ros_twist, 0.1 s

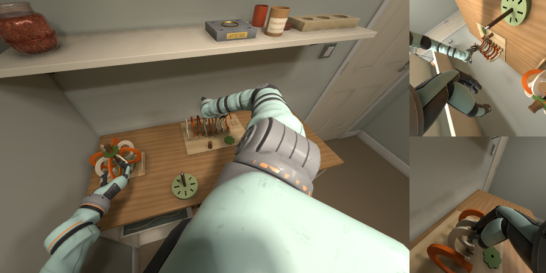R 327 -687 150, 34 -34 -88, -67 -74 3, 5, tips 13 27 105, 18 44 106, 4 46 104. L 407 -104 307, 90 -37 -24, 38 92 1, 35, tips 12 -15 104, 18 -63 105, 3 -63 105. Base. Head -57 49. Camera 29 -60 750, 36 -55 -75, -84 -55 0

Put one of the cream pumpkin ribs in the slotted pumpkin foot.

right_twist: {linear: {x: -0.003, y: 0.000, z: 0.028}, angular: {x: 0.00, y: 0.00, z: 0.00}}
right_gripper: {position: 0.002}
right_thumb: {thumb_x: 0.000, thumb_y: 0.000, thumb_z: 0.000}
right_index: {index_x: 0.002, index_y: 0.015, index_z: -0.005}
right_middle: {middle_x: 0.001, middle_y: -0.021, middle_z: -0.006}
left_twist: {linear: {x: 0.000, y: 0.000, z: 0.000}, angular: {x: 0.00, y: 0.00, z: 0.00}}
left_gripper: {position: 0.036}
left_thumb: {thumb_x: 0.000, thumb_y: 0.000, thumb_z: 0.000}
left_index: {index_x: 0.000, index_y: 0.000, index_z: 0.000}
left_middle: {middle_x: 0.000, middle_y: 0.000, middle_z: 0.000}
cmd_vel: {linear: {x: 0.000, y: 0.000}, angular: {z: 0.00}}
head: {pan: 0.00, tilt: 0.00}
